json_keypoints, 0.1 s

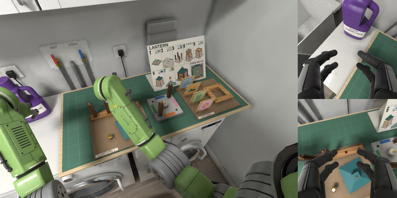R 605 49 179, 57 -3 -82, -5 -100 0, 48, tips 18 -32 146, 18 32 147, -18 32 146, -18 -32 147. L 530 459 200, 41 40 -82, 70 -71 0, 50, tips 18 33 146, 18 -33 146, -18 -33 147, -18 33 146. Base. Camera 110 -12 710, 65 -12 -75, -17 -98 0
{"right": {"points": [535.6, 53.3, 276.7, 606.3, 83.4, 178.4, 602.8, 15.4, 178.7], "thumb": [18.4, -32.1, 146.5], "index": [18.4, 32.0, 146.5], "middle": [-18.4, 31.9, 146.3], "ring": [-18.4, -31.9, 146.6]}, "left": {"points": [481.6, 411.2, 299.0, 555.0, 434.4, 200.5, 506.0, 483.8, 200.2], "thumb": [18.1, 32.5, 146.2], "index": [18.4, -33.1, 146.2], "middle": [-18.4, -32.6, 146.7], "ring": [-18.4, 32.9, 146.4]}, "base": [0.0, 0.0, 0.000]}

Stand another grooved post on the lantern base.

{"right": {"points": [526.1, 77.6, 272.7, 591.3, 117.8, 174.3, 598.1, 50.2, 174.6], "thumb": [18.4, -32.2, 146.5], "index": [18.4, 32.3, 146.6], "middle": [-18.4, 31.8, 146.3]}, "left": {"points": [481.7, 411.2, 298.9, 554.9, 434.5, 200.5, 506.1, 483.7, 200.2], "thumb": [18.8, 32.2, 146.1], "index": [18.4, -33.2, 146.1], "middle": [-18.4, -32.8, 146.7], "ring": [-18.4, 32.6, 146.5]}, "base": [-0.1, 0.1, 0.000]}
